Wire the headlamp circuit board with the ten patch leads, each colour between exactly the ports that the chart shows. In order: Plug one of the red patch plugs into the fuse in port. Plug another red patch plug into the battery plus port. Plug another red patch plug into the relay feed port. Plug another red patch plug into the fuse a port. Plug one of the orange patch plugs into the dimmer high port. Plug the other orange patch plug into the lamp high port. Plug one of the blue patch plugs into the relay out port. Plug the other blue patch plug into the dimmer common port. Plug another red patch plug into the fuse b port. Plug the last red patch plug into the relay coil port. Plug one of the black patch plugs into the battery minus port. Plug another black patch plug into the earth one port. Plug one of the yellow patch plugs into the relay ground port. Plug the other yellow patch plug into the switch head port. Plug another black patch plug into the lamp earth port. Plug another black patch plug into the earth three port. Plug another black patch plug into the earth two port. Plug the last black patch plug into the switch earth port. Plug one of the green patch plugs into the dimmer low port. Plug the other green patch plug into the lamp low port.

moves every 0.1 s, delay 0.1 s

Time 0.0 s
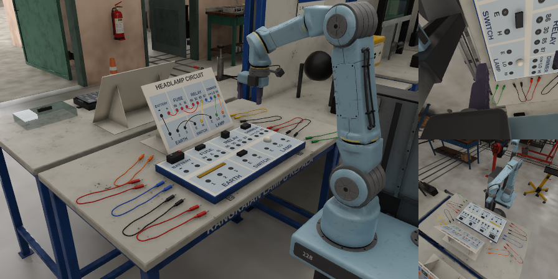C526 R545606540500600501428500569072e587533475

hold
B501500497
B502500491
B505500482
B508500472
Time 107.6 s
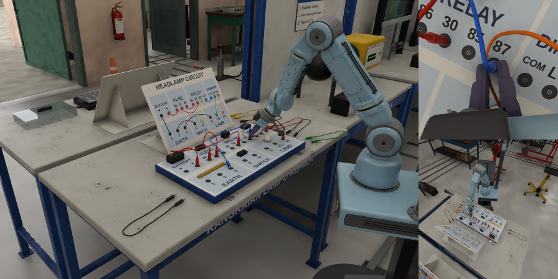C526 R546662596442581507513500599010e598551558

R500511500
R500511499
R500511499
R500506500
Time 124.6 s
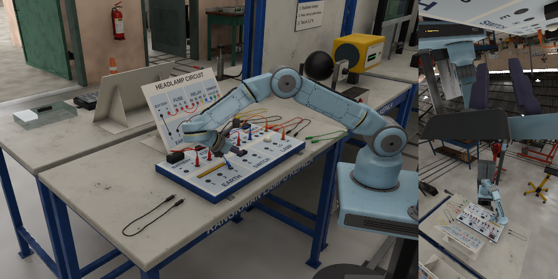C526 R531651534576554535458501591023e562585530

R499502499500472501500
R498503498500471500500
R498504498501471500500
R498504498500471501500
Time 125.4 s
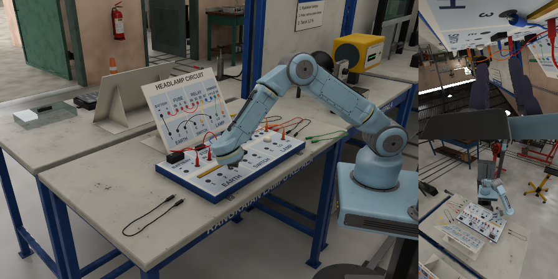C526 R529654532521554581403500525023e570572521

R497504498500473501500e510487503
R497505497500476501500
R497505498500479500500
R499507498499486500500
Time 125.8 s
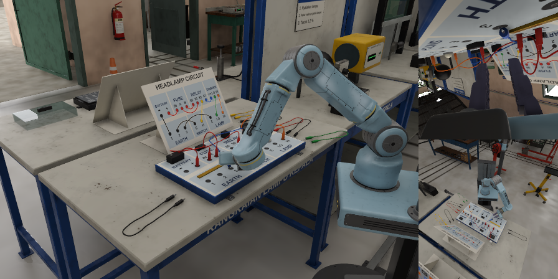C526 R528656531488554583401500485023e574567523

R500509499499493500500
R500506500
hold
hold
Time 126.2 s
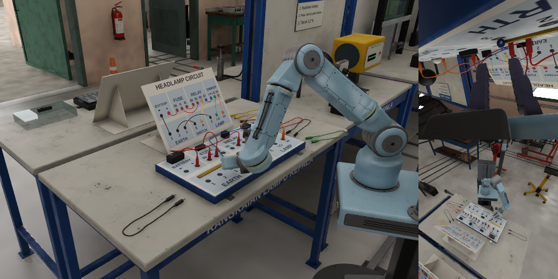C526 R528658531479555581403500475023e574566523

hold
R500495501500503500509
R500491502501508500500
R501491502501516500500
R503494502500523500500
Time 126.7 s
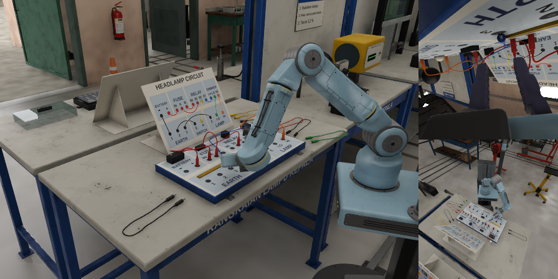C526 R528656531484554582402500481033e575566523

R503495503500527500500
R504495503500529500500e488515501
R503495502500529499500e488516503
R503496503500529499500
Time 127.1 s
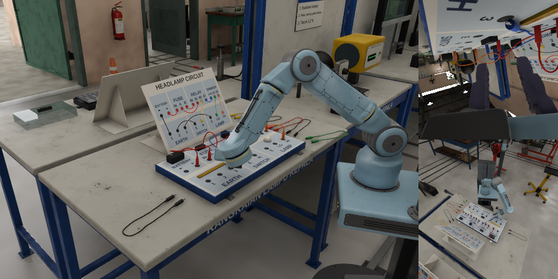C526 R529654532516555582402499519032e571571522

R503496502501529500500
R503496502501529500500
R502497502500529499500
R501497502500529499500
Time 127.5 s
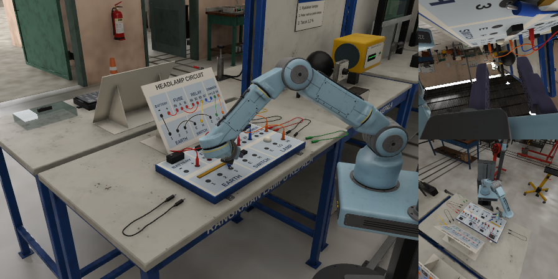C526 R531652533550555567420499560032e566577523

R502497501500528500500
R501497501500529500500e493513515
R501497502500529499500
R500497502500528499500
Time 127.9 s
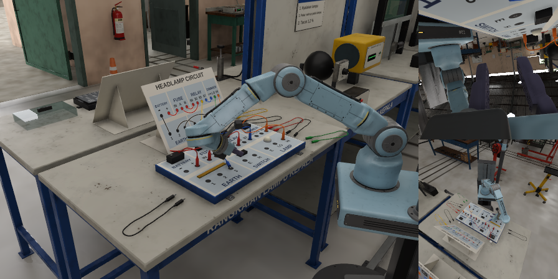C526 R531650533574555539454500589032e563583527

R500497501500528500500
R499498501500529500500
R498498501500529500500
R497498501500529500500
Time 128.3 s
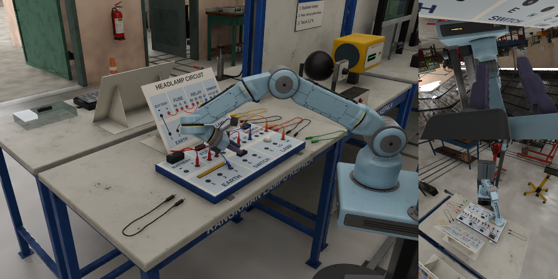C526 R531649534583555504496500600032e561587535

R497498502500529499500
R497498503500528500500
R496499503500529500500
R495499503500529500500
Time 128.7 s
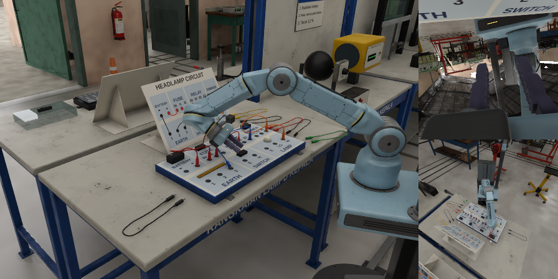C526 R530649535577555468539500592032e563586544

R494499503500529500500
R494498504501529500500
R493499505501529500500
R493500506500529500500
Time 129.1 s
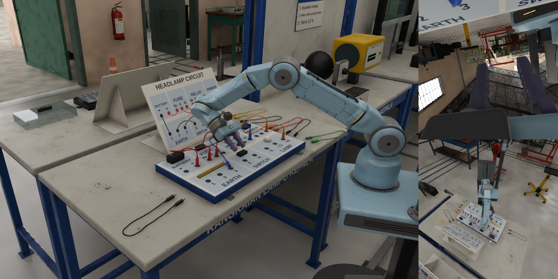C526 R528648536556555439574499567032e566581546

R492500507500528501500
R492500508501529500500
R492501509501529500500
R492502511501529500500
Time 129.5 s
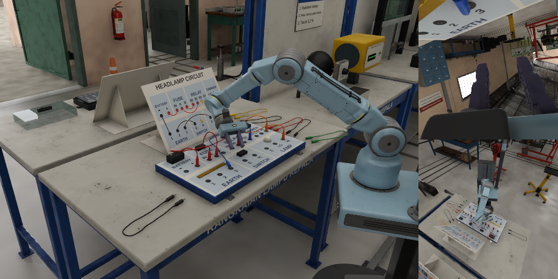C526 R525648539524556421596500529032e570575545

R491503513501528500500
R490505514502528500500
R491510517502526500500
R493513516502521500500
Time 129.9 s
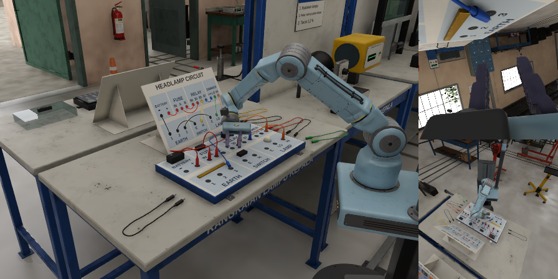C526 R521650545489557419599499486032e572571542

R495516513501513500500
R497515506500506500500
R499510503
hold
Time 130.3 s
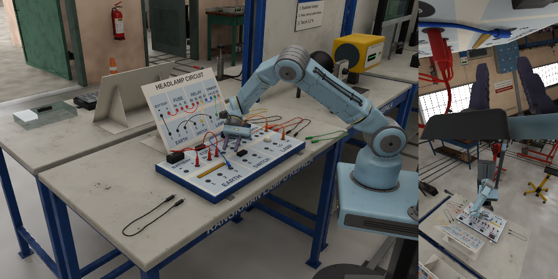C526 R518656550472558424594500465032e570574541

R500500500
hold
R500500498500499500497
R499502491499497500500e497503494
R498505484498495500500
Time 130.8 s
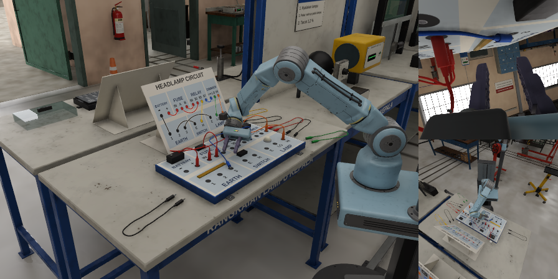C526 R518657550472558424594500465030e570574541

R498508480498494501500
R499509481498494501500
R500511485498495501500
R500512491498497501500
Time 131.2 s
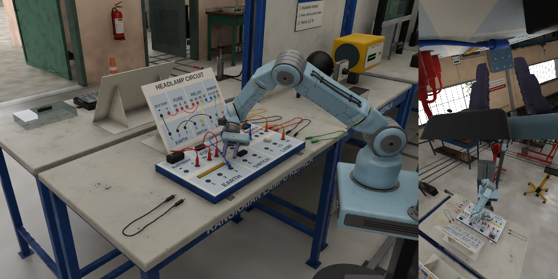C526 R518660542478556420596500473029e567577539

R500510496499498500500
R500507499
R500504500
R500502500500500500490
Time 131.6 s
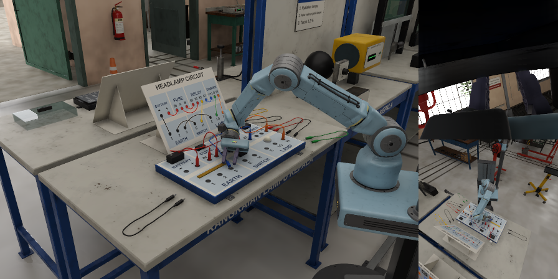C526 R517664539480554418597500477029e566580539

R502502500
R504502499
hold
R502502499501500499481
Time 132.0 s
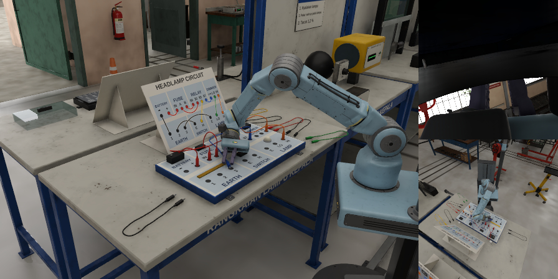C526 R518664539480554418597500477019e566579539

hold
hold
hold
hold
